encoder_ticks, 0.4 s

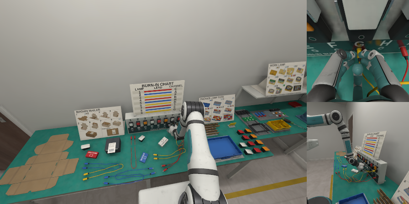R joints 14 69 99 -14 -39 148, 707 -120 62, 77 -3 -63, -53 -57 -63, 20, tips 0 -16 147, 15 -5 147, 10 13 147, 12 -17 93, -15 -5 146. Torso joints 834. Base. Camera 27 173 1010, 76 -12 -64, -16 -99 0
2208,2835,3174,1884,1599,3731,20,0,-16,147,15,-5,147,10,13,147,12,-17,93,-15,-5,146,834,0,0,2048

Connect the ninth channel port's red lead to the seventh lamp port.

2286,2780,3263,1658,1548,3764,19,0,-16,146,16,-5,147,10,12,146,13,-17,93,-16,-5,146,834,0,0,2048
